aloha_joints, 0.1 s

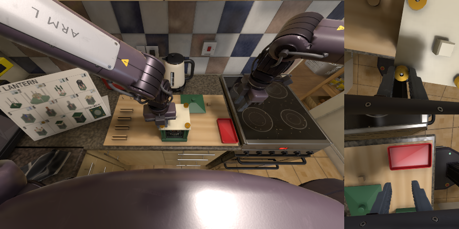R joints 138 56 -135 114 -77 21 50, 434 -298 224, 0 0 -100, -100 0 0, 34. L joints 146 6 -135 126 -31 28 -153, 353 42 192, 0 0 -100, 9 -100 0, 22. Torso joints 842. Base. Head 0 57. Camera 125 -2 630, 54 0 -84, 0 -100 0
[2.549, 0.109, -2.358, 2.204, -0.542, 0.485, -2.668, 0.20, 2.410, 0.981, -2.363, 1.997, -1.344, 0.368, 0.875, 0.31, 0.842, 0.000, 0.000, 0.000, 0.001, 0.999]

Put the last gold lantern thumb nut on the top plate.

[2.526, 0.128, -2.338, 2.201, -0.580, 0.478, -2.499, 0.31, 2.410, 0.980, -2.363, 1.996, -1.344, 0.368, 0.875, 0.31, 0.842, 0.000, 0.000, 0.000, 0.004, 0.998]
